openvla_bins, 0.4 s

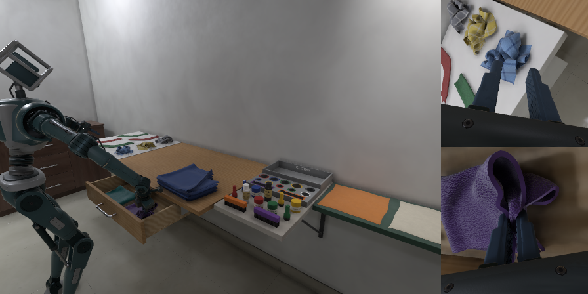R -393 332 1209, -15 75 65, 69 55 -47, 7. L -912 -80 1708, 67 42 61, -18 89 -41, 29. Base. Camera 1403, -1 -96 -29

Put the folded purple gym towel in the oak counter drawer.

129 129 127 125 129 125 52 128 128 128 128 128 128 66 128 128 128
